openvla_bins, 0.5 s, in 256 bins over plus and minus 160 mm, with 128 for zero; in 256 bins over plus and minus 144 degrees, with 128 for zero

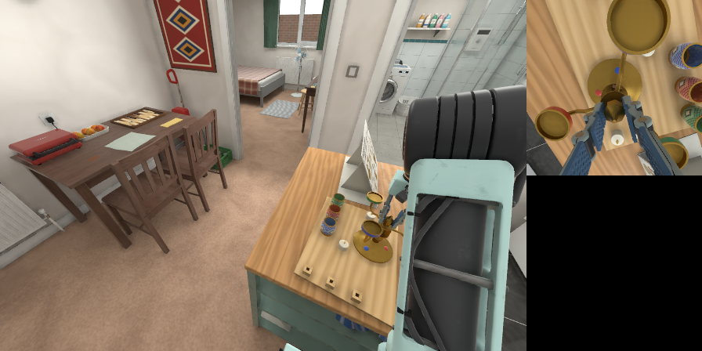R 434 153 656, 0 78 63, -84 -34 43, 28. Base. Camera 1508, 0 -78 -63

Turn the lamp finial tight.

129 128 127 128 120 121 73 128 128 128
